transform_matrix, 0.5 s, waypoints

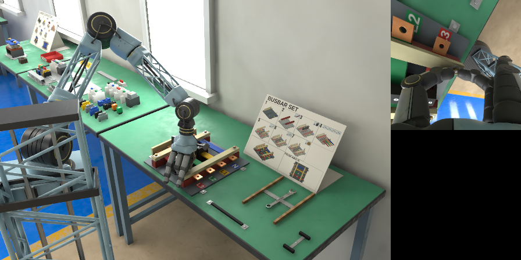R 100 -498 71, -15 14 -98, -75 63 21, 6, tips 0 -16 157, 30 102 174, 0 14 161, -30 95 176. Base. Camera -1273 -256 1066, 85 -18 -49, -23 -97 -4
matrix: -0.645 -0.749 -0.154 0.100 -0.764 0.630 0.140 -0.498 -0.008 0.208 -0.978 0.071; gripper: 0.006; thumb: 0.000 -0.016 0.157; index: 0.030 0.102 0.174; middle: 0.000 0.014 0.161; ring: -0.030 0.095 0.176
base: 0.000 0.000 0.000

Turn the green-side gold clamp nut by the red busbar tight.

matrix: -0.349 -0.917 -0.194 0.100 -0.937 0.340 0.078 -0.498 -0.005 0.208 -0.978 0.070; gripper: 0.007; index: 0.030 0.103 0.174; middle: 0.000 0.015 0.161; ring: -0.030 0.094 0.177
